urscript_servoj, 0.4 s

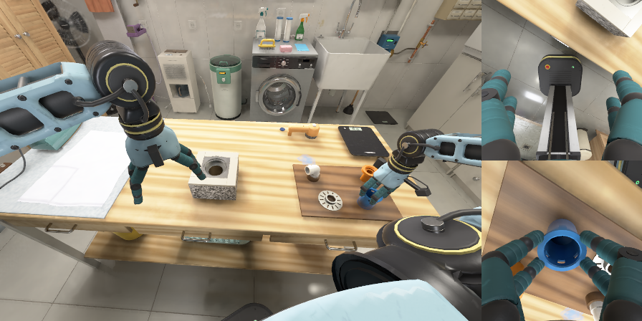R joints 49 120 -83 106 -77 57 73, 229 -590 72, 0 0 -100, 0 100 0, 39, tips 19 -27 131, 19 28 130, -19 30 131, -19 -30 131. L joints 105 15 -85 94 -75 97 -10, 412 -14 276, 0 0 -100, 0 -100 0, 112, tips 19 66 131, 19 -66 131, -19 -66 131, -19 66 131. Torso joints 691. Base. Camera 124 -39 592, 62 -31 -72, -46 -89 0
servoj([0.8514, 2.0895, -1.4495, 1.8439, -1.3455, 0.9922, 1.2787]) # right
rq_move(166) # right
set_thumb([0.019, -0.027, 0.131]) # right
set_index([0.019, 0.028, 0.130]) # right
set_middle([-0.019, 0.030, 0.131]) # right
set_ring([-0.019, -0.030, 0.131]) # right
servoj([1.8328, 0.2623, -1.4919, 1.6366, -1.3066, 1.6978, -0.1697]) # left
rq_move(0) # left
set_thumb([0.019, 0.066, 0.131]) # left
set_index([0.019, -0.066, 0.131]) # left
set_middle([-0.019, -0.066, 0.131]) # left
set_ring([-0.019, 0.066, 0.131]) # left
set_torso([0.691])
set_base([0.000, 0.000, 0.0000])

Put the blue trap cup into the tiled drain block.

servoj([0.8643, 2.1520, -1.3724, 1.8783, -1.3129, 1.0797, 1.2701]) # right
rq_move(202) # right
set_thumb([0.019, -0.014, 0.127]) # right
set_index([0.019, 0.006, 0.124]) # right
set_middle([-0.019, 0.007, 0.124]) # right
set_ring([-0.019, -0.006, 0.124]) # right
servoj([1.8327, 0.2634, -1.4917, 1.6381, -1.3066, 1.6976, -0.1693]) # left
set_base([0.000, 0.000, 0.0001])
